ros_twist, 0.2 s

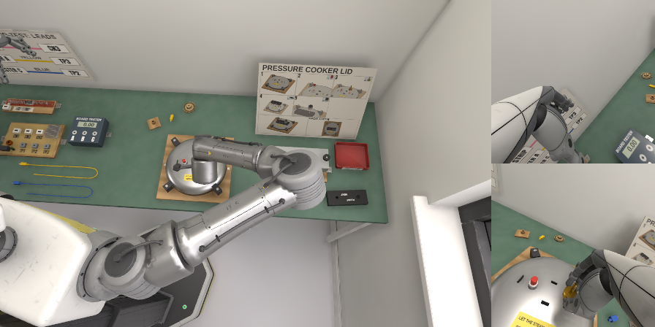R 490 -163 87, -3 18 -98, 98 18 0, 20, tips 15 30 134, 26 66 135, 6 66 135, -11 47 60. L 505 436 359, 0 0 -100, -100 0 0, 104, tips 9 10 133, 25 -112 135, 7 -113 135, -11 -113 131. Base. Camera 149 -454 1084, 35 13 -93, 33 -95 -1

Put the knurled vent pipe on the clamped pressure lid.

right_twist: {linear: {x: -0.005, y: -0.004, z: -0.015}, angular: {x: 0.00, y: 0.00, z: 0.00}}
right_gripper: {position: 0.005}
right_thumb: {thumb_x: 0.000, thumb_y: 0.000, thumb_z: 0.000}
right_index: {index_x: 0.000, index_y: 0.000, index_z: 0.000}
right_middle: {middle_x: 0.000, middle_y: 0.000, middle_z: 0.000}
right_ring: {ring_x: 0.000, ring_y: 0.000, ring_z: 0.000}
left_twist: {linear: {x: 0.002, y: 0.000, z: -0.001}, angular: {x: 0.00, y: 0.00, z: 0.00}}
left_gripper: {position: 0.104}
left_thumb: {thumb_x: 0.000, thumb_y: 0.000, thumb_z: 0.000}
left_index: {index_x: 0.000, index_y: 0.000, index_z: 0.000}
left_middle: {middle_x: 0.000, middle_y: 0.000, middle_z: 0.000}
left_ring: {ring_x: 0.000, ring_y: 0.000, ring_z: 0.000}
cmd_vel: {linear: {x: 0.000, y: 0.000}, angular: {z: 0.00}}
